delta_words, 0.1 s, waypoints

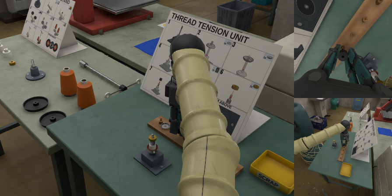R 97 562 723, 0 100 1, -47 1 -88, 24. Camera 620, 0 54 84, 100 0 0

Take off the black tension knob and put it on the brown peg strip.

R right 11 down 5 near 2 tipaway 0 close 7
